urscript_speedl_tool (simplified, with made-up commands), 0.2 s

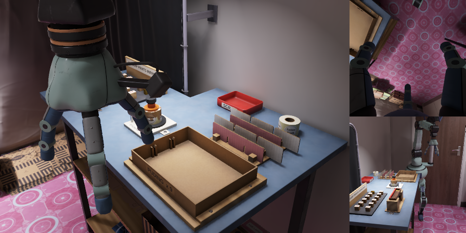R -107 241 336, 0 100 0, -71 0 -70, 142, tips 0 -82 147, 71 41 147, -71 41 147. Base. Camera 481, -1 47 88, 100 3 0

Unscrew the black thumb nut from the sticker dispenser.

speedl(in_tool([0.000, 0.000, 0.000, 0.00, 0.00, 0.00]), a=5)
rq_move(0)
set_thumb([0.000, 0.000, 0.000])
set_index([0.000, 0.000, 0.000])
set_middle([0.000, 0.000, 0.000])
set_base([0.035, 0.106, -0.23])
